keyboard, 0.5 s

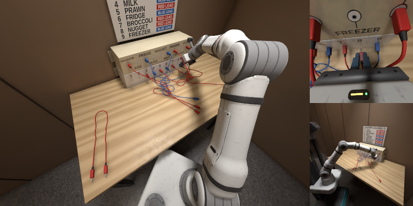R 197 419 692, -30 82 49, 85 1 52, 11. Base. Head 26 52. Camera 491, 0 78 62, 100 0 0

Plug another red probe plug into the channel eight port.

> a2 f1 w3 x11
